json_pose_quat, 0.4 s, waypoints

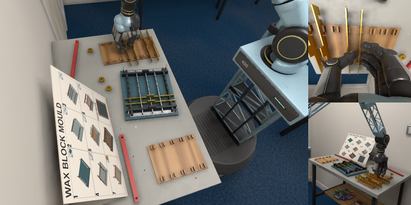R 521 -480 851, 5 -1 -100, 98 -17 5, 7, tips 0 -16 176, 30 15 178, 0 14 178, -30 14 178. Camera 836 243 1610, -32 -40 -86, -88 46 11
{"arm": {"position": [0.521, -0.480, 0.851], "rotation": [0.020, 0.764, 0.645, 0.018], "gripper": 0.007, "thumb": [0.000, -0.016, 0.176], "index": [0.030, 0.015, 0.178], "middle": [0.000, 0.014, 0.178], "ring": [-0.030, 0.014, 0.178]}}

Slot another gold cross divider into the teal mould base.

{"arm": {"position": [0.522, -0.480, 0.846], "rotation": [0.020, 0.763, 0.645, 0.018], "index": [0.030, 0.014, 0.178], "middle": [0.000, 0.015, 0.178]}}
